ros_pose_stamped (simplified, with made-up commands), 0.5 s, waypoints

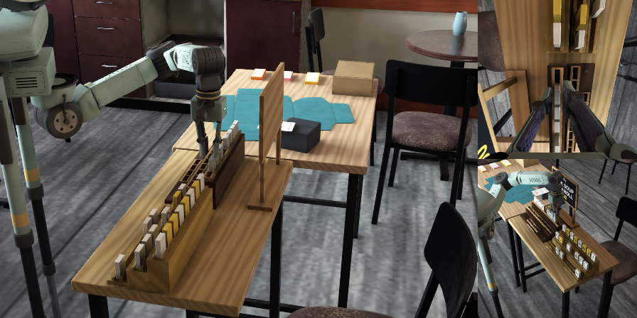R 632 -218 159, 0 -1 -100, -91 41 0, 19. Base. Camera 438 -1716 852, 16 89 -43, 98 -18 0
pose: {position: {x: 0.6315, y: -0.2177, z: 0.1592}, orientation: {x: 0.545, y: -0.838, z: 0.003, w: 0.002}}
gripper: {position: 0.0186}
base: {forward: 0.0000, left: 0.0000, turn_left: 0.000}

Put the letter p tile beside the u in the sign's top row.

pose: {position: {x: 0.5643, y: -0.3706, z: 0.1795}, orientation: {x: 0.545, y: -0.838, z: 0.001, w: 0.001}}
